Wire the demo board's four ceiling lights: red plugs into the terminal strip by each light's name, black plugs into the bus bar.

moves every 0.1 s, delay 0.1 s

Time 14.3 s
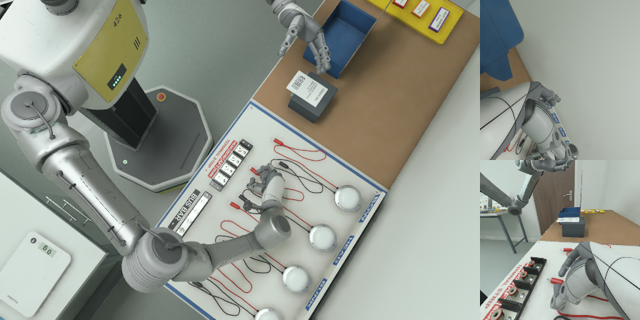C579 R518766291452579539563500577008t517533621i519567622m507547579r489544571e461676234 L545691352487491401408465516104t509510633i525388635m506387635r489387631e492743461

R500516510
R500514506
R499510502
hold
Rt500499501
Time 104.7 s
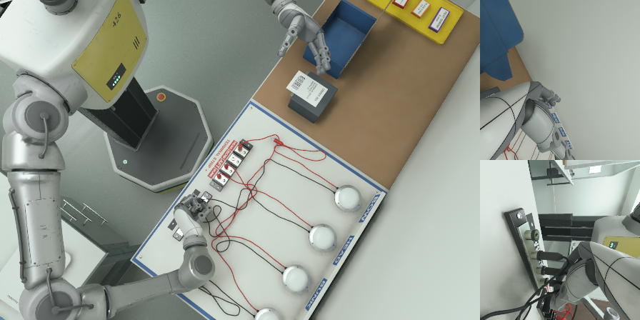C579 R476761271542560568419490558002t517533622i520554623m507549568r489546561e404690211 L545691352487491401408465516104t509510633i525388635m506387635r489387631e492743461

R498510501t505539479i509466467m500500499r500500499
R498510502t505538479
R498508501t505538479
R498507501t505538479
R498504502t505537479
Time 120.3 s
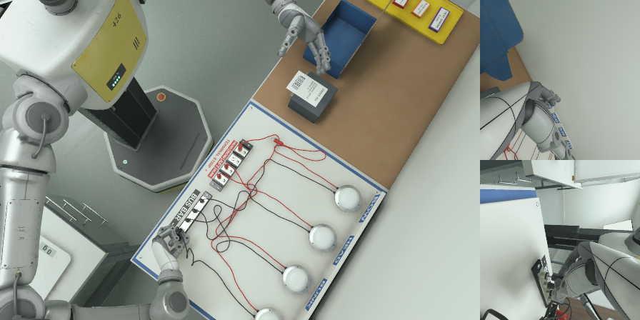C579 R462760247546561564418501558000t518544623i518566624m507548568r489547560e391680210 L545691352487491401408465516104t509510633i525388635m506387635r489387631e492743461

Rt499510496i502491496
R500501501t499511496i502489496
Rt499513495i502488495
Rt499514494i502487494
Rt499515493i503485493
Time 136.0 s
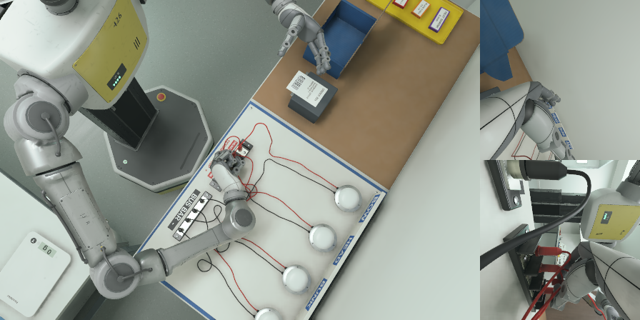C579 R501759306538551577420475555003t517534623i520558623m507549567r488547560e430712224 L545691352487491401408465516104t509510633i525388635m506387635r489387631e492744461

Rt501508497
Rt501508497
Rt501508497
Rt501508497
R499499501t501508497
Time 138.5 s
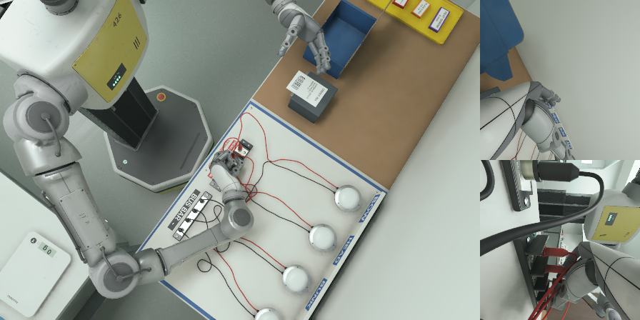C579 R501761306540550577419479555002t517535622i520558623m507549567r488547560e429713224 L545691352487491401408465516104t509510633i525388635m506387635r489387631e492744461

Rt501515495i502486493
Rt501515495
Rt501514495
Rt501514495
Rt501514494
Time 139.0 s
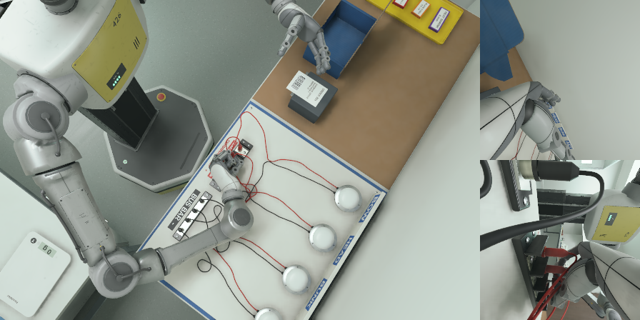C579 R500761307539550577419479555000t517537622i528556623m507549567r488547560e429713224 L545691352487491401408465516104t509510633i525388635m506387635r489387631e492744461

Rt501514494
R499502499t502522490i496482488m500499501r500499501
R499504499t504534482i498472478m500499502
R499506499t505539477i501468471m500500501
R497507501t506540476i507466469
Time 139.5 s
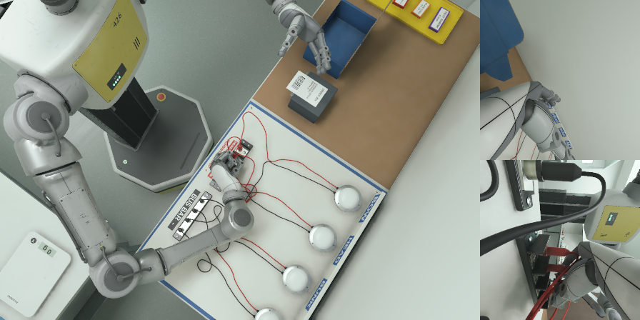C579 R501762306540550577420479556000t517536623i521557623m507548568r488546561e429713224 L545691352487491401408465516104t509510633i525388635m506387635r489387631e492744461

R496509502500500500500t506539477r500500499
R497510502t505539477
R496512502t506539477
Rt506539477
R497507502t505539477
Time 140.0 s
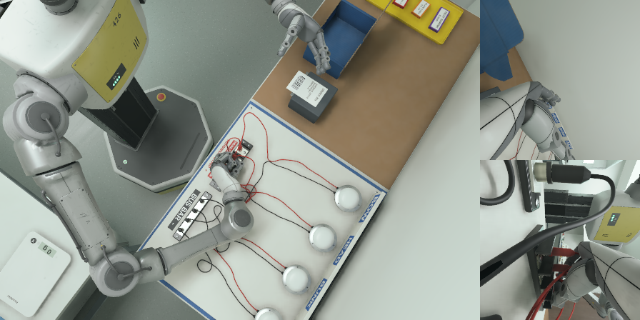C579 R501764306540550577419480556000t517537622i519558623m507549568r488546560e429714225 L545691352487491401408465516104t509510633i525388635m506387635r489387631e492744461

R497503503t505538477
R497500503t505538477
R497499503t505538477m500500499
R497498503t505538477
Rt505538477
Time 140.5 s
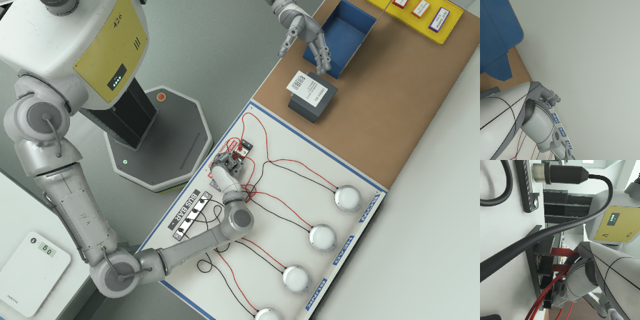C579 R501763306540551576419480556000t517537623i520558623m507549568r488546560e429714224 L545691352487491401408465516104t509510633i525388635m506387635r489387631e492744461

Rt505538476
Rt505538476
Rt505538476
Rt505538476
Rt505538476
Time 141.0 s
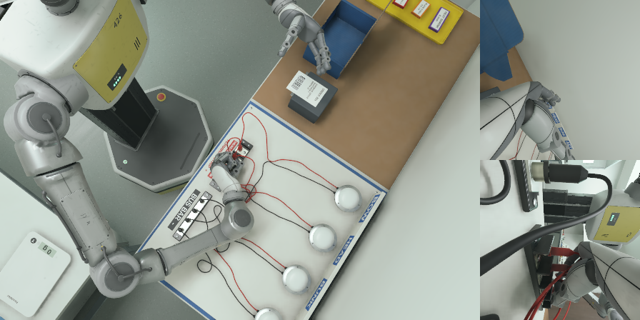C579 R501763306540550576420480556000t518538623i520558623m507549567r488546560e429714224 L545691352487491401408465516104t509510633i525388635m506387635r489387631e492744461

Rt505538476
Rt505538476
Rt505538476
Rt505537477i509465470r500501500
R496500503499500499500t504533481i507468475
R496500503496500498500t503528485i506472480
R495500503493500498500t503523489i505476485
R495500502491500497500t502521490i504479487e503487495
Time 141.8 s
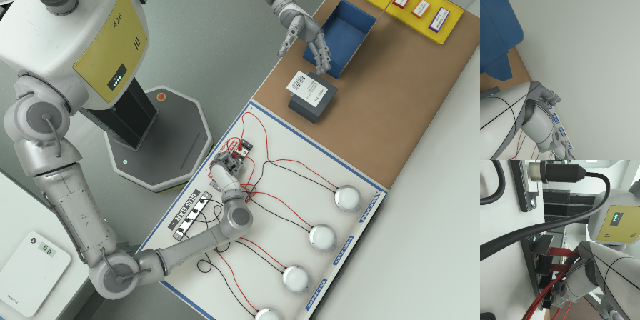C579 R501763306541553574419484557000t517537623i520558623m507549567r488547560e429712224 L545691352487491401408465516104t509510633i525388635m506387635r489387631e492744461

R496501502491500496500t502520491i504481488e503486495
R496501501491500496500t502519492i504482489
R496501500493500497500t502519493i503483490
R497501501495500498500t502518493i503484491
Rt502518493
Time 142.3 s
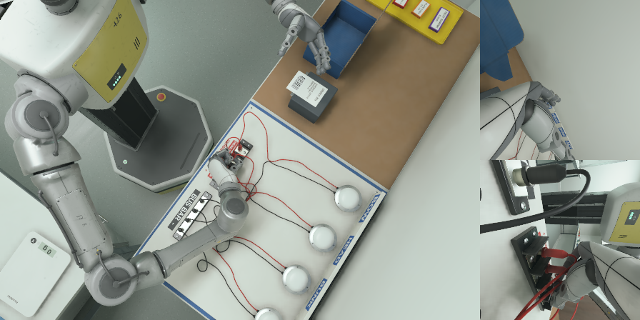C579 R500763306545561566418498558001t517536623i520557624m507548567r488547560e430705221 L545691352487491401408465516104t509510633i525388635m506387635r489387631e492744461

R498501500499500499500t502517493
Rt502517493
Rt502517493
Rt502517493i502485491
Rt502517493
Rt502517494
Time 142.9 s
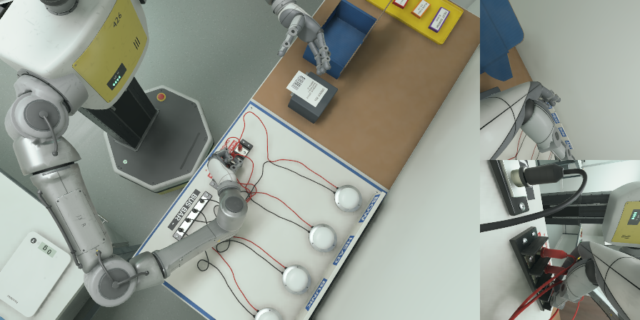C579 R500763306545561565418500558001t517536623i521557624m507549567r488547560e430704221 L545691352487491401408465516104t509510633i525388635m506387635r489387631e492744461

Rt502517494
Rt502517494
Rt502517493
Rt502517493
Rt502517494
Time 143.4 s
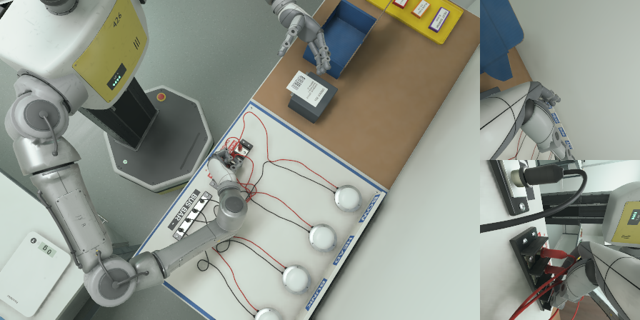C579 R500763306545561565418500558001t517536623i521557624m507549567r488547560e430704221 L545691352487491401408465516104t509510633i525388635m506387635r489387631e492744461

Rt502517494
Rt502517494
Rt502517494
R498501500502500500500t502517494
R498501500504500501500t502517494
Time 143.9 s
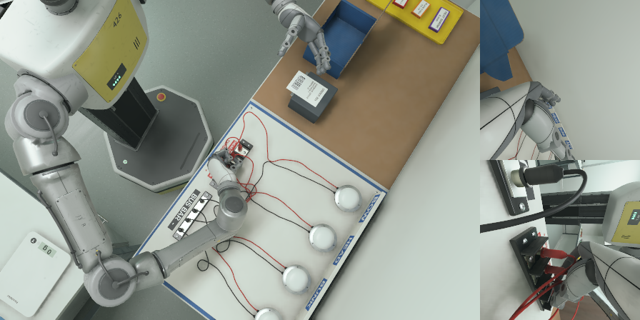C579 R500763306545561565418500558001t517536623i521557624m507549567r488547560e430704221 L545691352487491401408465516104t509510633i525388635m506387635r489387631e492744461

R498501500506500502500t502517493
R498500500507500502500t502517493
R498500500507500501500t502517493
R497500501505500501500t502517494
Rt502517493
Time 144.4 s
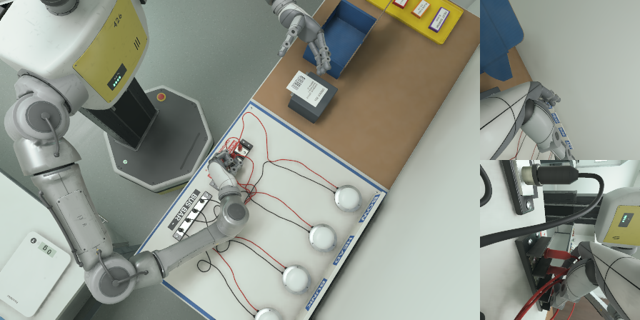C579 R500763306544554571418491557001t517535623i521556624m507549567r488547560e428709222 L545691352487491401408465516104t509510633i525388635m506387635r489387631e492744461

Rt502517493
Rt502518493
R498500501501500500500t502518494
Rt502518494
Rt502518494
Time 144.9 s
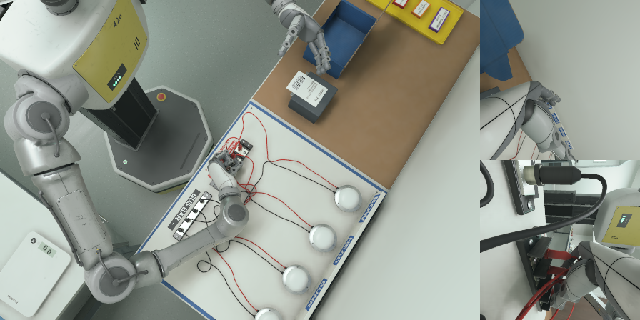C579 R500763306544554572418490557001t517535623i521556624m507549567r488547560e428710222 L545691352487491401408465516104t509510633i525388635m506387635r489387631e492744461

Rt502518493
Rt502518493
Rt502518493
Rt503528487i504477483m500500502r500499501
R498501501t506540477i507468470
